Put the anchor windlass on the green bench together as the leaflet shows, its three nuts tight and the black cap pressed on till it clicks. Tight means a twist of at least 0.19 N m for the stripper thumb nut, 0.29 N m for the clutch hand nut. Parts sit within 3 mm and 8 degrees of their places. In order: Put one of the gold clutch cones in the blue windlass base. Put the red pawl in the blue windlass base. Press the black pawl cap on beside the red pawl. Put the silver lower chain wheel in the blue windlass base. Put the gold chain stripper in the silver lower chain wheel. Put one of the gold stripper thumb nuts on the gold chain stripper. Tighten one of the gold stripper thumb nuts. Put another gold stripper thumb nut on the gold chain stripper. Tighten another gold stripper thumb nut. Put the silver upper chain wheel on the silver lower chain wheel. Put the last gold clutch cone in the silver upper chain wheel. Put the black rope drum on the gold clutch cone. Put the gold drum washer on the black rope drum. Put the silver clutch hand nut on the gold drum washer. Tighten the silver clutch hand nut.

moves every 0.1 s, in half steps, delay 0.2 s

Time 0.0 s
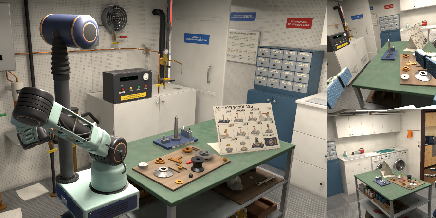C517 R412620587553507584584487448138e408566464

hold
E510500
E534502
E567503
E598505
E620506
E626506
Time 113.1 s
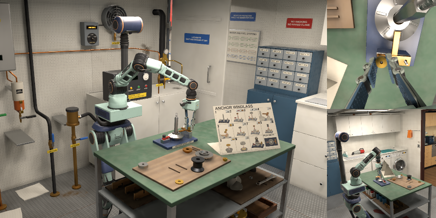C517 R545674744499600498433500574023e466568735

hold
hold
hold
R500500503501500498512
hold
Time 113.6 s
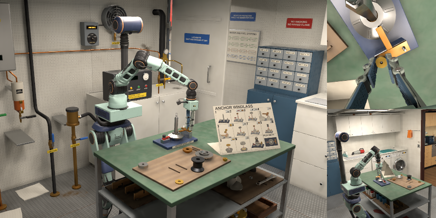C517 R545674743499600498456501590023e467566738

R500500500498498499500
hold
R500500500500476500500
R500500500499434502500
R500500497499406502500
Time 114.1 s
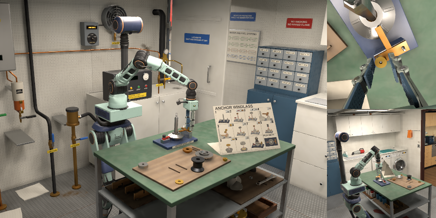C517 R545674744500600499454501589035e466566737

R498500499499398502500
R500500500500396500500e489528470
R500502500499398502500
R501502498499400502500
R500500500499400502500
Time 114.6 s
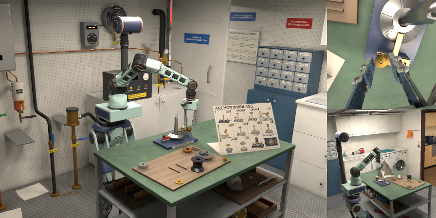C517 R545675744500600498400500509035e464573730

R498500499499398502500e494530474
R500500500499398502500
R501500498500396503500
R500500500500396503500
R498500499500398500500
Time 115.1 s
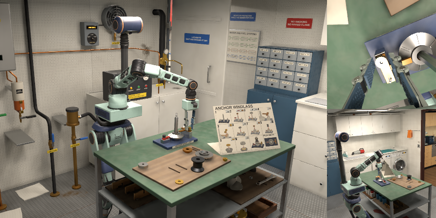C517 R545675744499600498429498429035e463580724

R500500500500398500500e494528482
R500500500499398502500
R500502500499398502500
R498500499499398502500e500528487
R500500500499400502500
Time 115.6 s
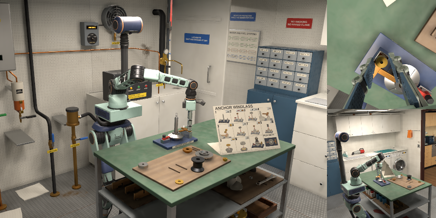C517 R545675744499600498520499402035e462587720

R500500500499398502500
R500500500499396502500e498522490
R500500500500398500500
R501502498499398502500
R500500500499398502500e499524492
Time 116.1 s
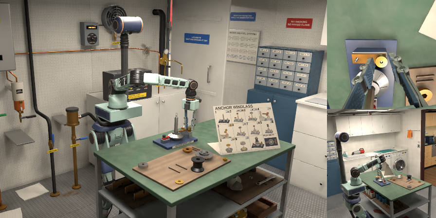C517 R545675744500600498593500462035e461593717

R500500500499398502500
R498500499499398502500
R500500500499398502500e504520495
R500500500499396502500
R500502500499398502500
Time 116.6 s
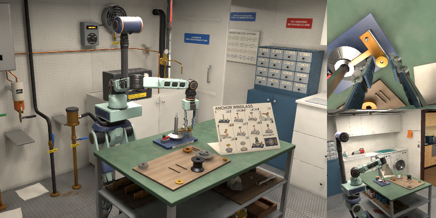C517 R545674744500600499577501563035e461599715

R500500500499420502500e503516497
R500500500499464502500
R500502500500490500500
hold
R500500500500502500465
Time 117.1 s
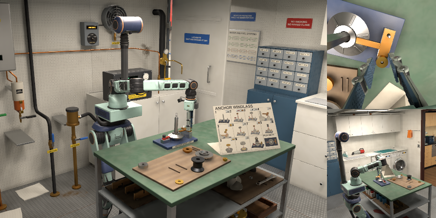C517 R545675744500600498532502595035e462602714

hold
hold
hold
hold
hold
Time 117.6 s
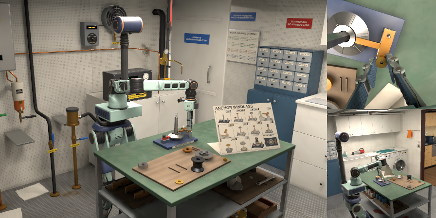C517 R545675744500600499532501595023e462602714

R500498497500524500500
R500498497500568500500
R498498499500600500500
R498498499501612498500e499484504
R498498499501608498500
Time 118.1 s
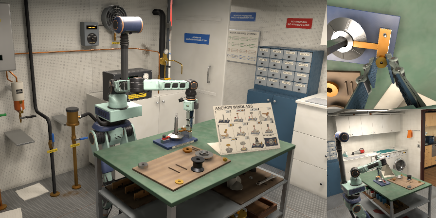C517 R545675744499600498570502571023e462599715

R498498499501610498500
R498498499500612497500e496480505
R498498499500612497500
R498498499501610496500
R498498499501612496500
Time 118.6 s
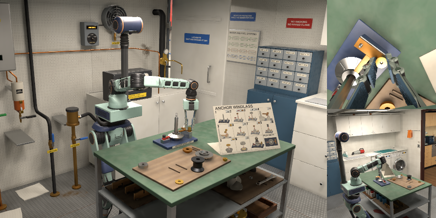C517 R545675744498600499597501476023e462595717

R498498499500612497500e498476509
R500498500498612499500
R500498500500612497500
R500498500500608497500
R500498500500610497500e502474513
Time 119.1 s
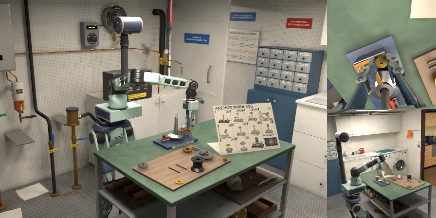C517 R545675744499600499537499407023e462587720

R500498500500610497500
R500498500501608498500
R500498500501608498500
R500498500501608498500
R500498500501610498500e503474518
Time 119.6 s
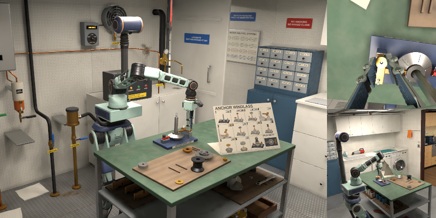C517 R545675744499600499430498428023e463580724

R500498500500610497500
R500498500500610497500
R500498500500608497500
R500498503500608497500e503474524
R500498503500608497500
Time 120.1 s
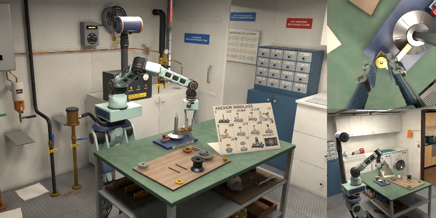C517 R545675744499600499401499515023e465572731

R500498503500608497500
R500498503500586497500
R500498503500538497500
hold
R500498503498500499500
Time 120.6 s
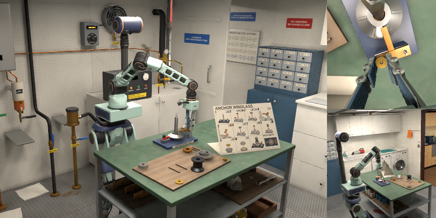C517 R545675743499600499450500587023e466567737

hold
hold
R500498503498498499512
hold
hold
R498500499500500500500
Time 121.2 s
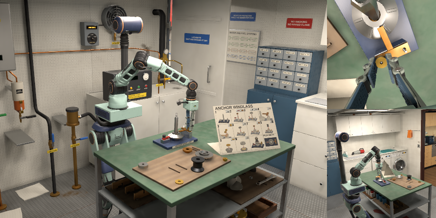C517 R545675744499600499451501587028e466566737

R498502499500476500500
R500502500500434500500
R501500498499408502500
R501500498499400502500e492528469
R500500500499398502500
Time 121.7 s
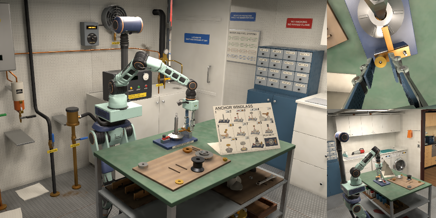C517 R545675744500600499425501566035e465569734

R498502499499396502500
R498500499499396502500
R500500500499396502500e492530475
R501500498499398502500
R500502500500398503500
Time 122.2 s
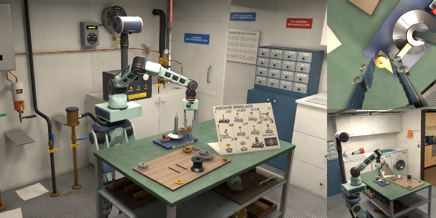C517 R545675744500600498403499475035e463576727

R500500500500398503500
R501500498500396500500
R498500499500398500500e494530479
R500500500499396502500
R500500500499398502500
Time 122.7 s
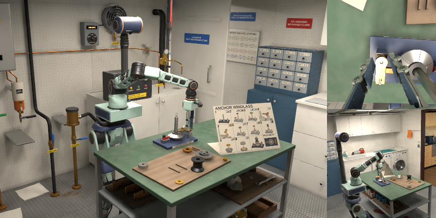C517 R545675744500600499477499403035e462584722

R500500500499398502500
R500500500499398502500e496528486
R498500499499396502500
R500502500499396502500
R500500500499398502500
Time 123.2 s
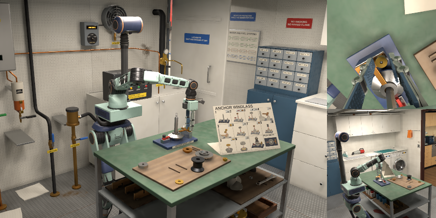C517 R545675744499600498568499426035e462591718

R500500500499398502500e498526490
R500500500499398502500
R500502500499396502500
R500500500500396503500
R500500500500398503500e501524493
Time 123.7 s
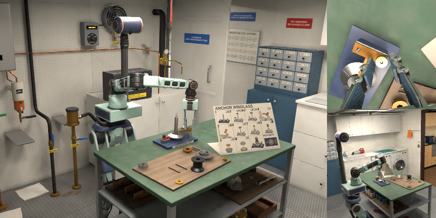C517 R545675744500600498599501516035e461596716

R501500498499396502500
R500502500499398502500
R498500499499398502500e501518496
R500500500500420500500
R500500500500462500500
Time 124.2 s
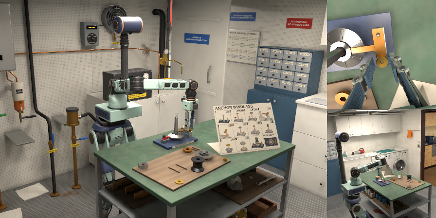C517 R545675744499600498550502586035e462602715

R500500500
hold
R500500500500502500465
hold
hold
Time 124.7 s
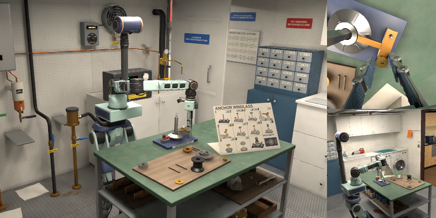C517 R545675744500600499526501597035e462602714

hold
hold
hold
R500500497500526500500
R500500497500570500500
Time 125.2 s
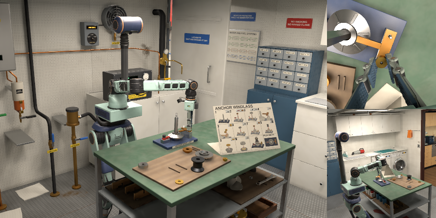C517 R545675744500600499526501596023e462602714

R500500497500598500500e502488504
R500500497501608498500
R500500497501610498500
R500500497501614498500
R500500497500612497500e495482503
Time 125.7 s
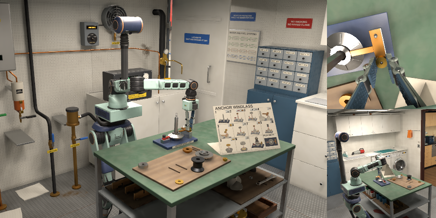C517 R545675744499600499590502544023e462598716

R500500497500612497500
R500500497500610497500
R498500499500612497500
R498498499500612497500e495478506
R498498499500612497500
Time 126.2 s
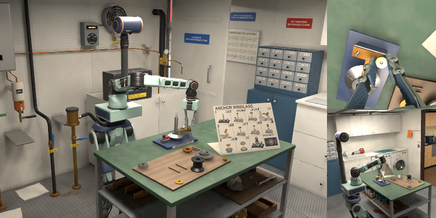C517 R545675744499600499582501443023e462592718

R498498499500612497500
R498498499500610497500
R500498500498610499500e502474513
R500498500498610499500
R500498500500610497500
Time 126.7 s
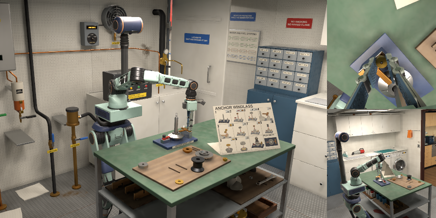C517 R545675744499600499502499400023e462586721

R500498500500608497500
R500498500501608498500
R500498500501610498500e503474518
R500500500501610498500
R499500502500610497500
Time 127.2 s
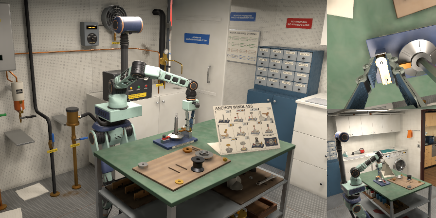C517 R545675744499600498409498458023e463578726

R500500503500612497500
R500500503500608497500
R500500503500608497500e502476523
R500500503500610497500
R500500503500584497500
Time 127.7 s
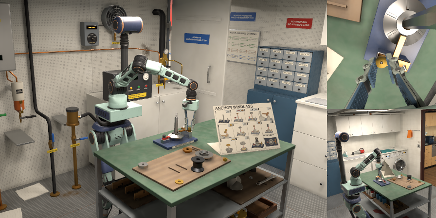C517 R545675744499600498413500549023e465570733

R500500503500538497500
hold
hold
R500500503498500499512
hold
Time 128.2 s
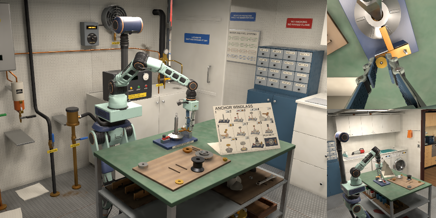C517 R545675743499600499446501584023e466568736

hold
R500500497501498498500
R500500497500492500500
R500500500500456500500
R502500501500418500500
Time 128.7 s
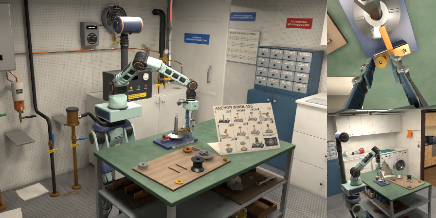C517 R545675744500600498445501584035e466568736

R498500499499402502500
R498500499499398502500e493530471
R500500500499396502500
R500502497499400502500
R500500500499400502500
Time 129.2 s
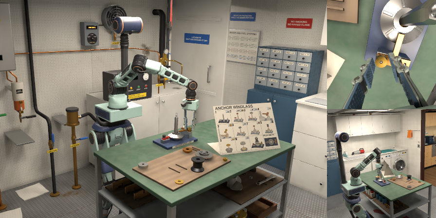C517 R545675744500600498400500507035e464574729

R500500500499398502500
R500500500499398502500e495530478
R500500500499398502500
R501500498499400502500
R500500500499396502500
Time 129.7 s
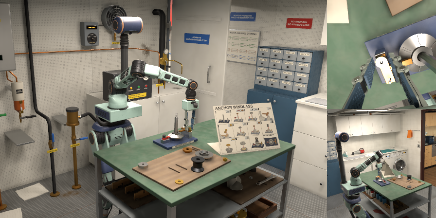C517 R545675744500600498437498422035e462581723

R500502500499396502500e497532482
R498500499499398502500
R498500499499398502500
R500500500499398502500
R500500500500396503500e498528487
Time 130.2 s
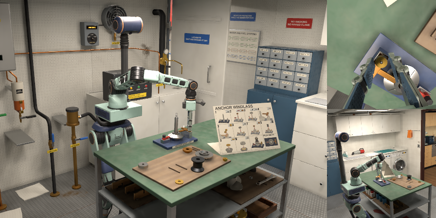C517 R545675744500600498521498402035e462588719

R501500498500398503500
R500502500499398502500
R500500500499398502500e499522492
R500500500499396502500
R501502498499398502500
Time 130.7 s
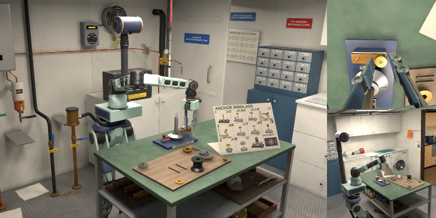C517 R545675744499600498596500472035e462595717

R499500502499398502500e498520493
R500500500499398502500
R498500499499396502500
R500500500499398502500e500520494
R500500500499398502500
